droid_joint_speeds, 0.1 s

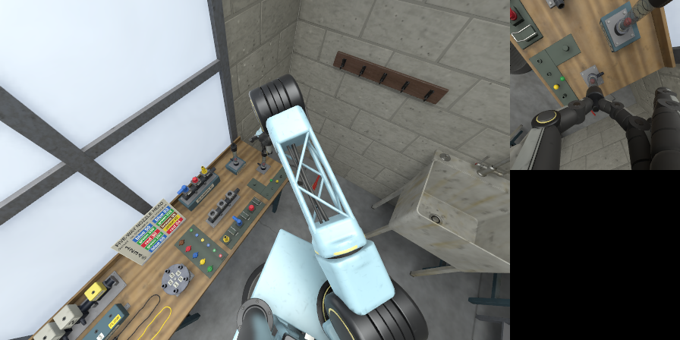R joints -51 67 -18 80 31 36 -31, 666 500 223, 3 5 -100, 66 75 6, 5, tips 0 -15 174, 30 109 170, 0 14 177, -30 109 170. Torso joints 856. Base. Head 27 59. Camera -3 231 1172, 46 23 -86, 45 -89 0

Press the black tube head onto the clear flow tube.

[0.00, -0.01, 0.00, 0.01, 0.00, 0.00, 0.00, 1.00, 0.000, 0.000, 0.000, 0.000, 0.000, 0.000, 0.000, 0.000, 0.000, 0.000, 0.000, 0.000, -0.004, 0.000, 0.000, 0.00, 0.00, 0.00]
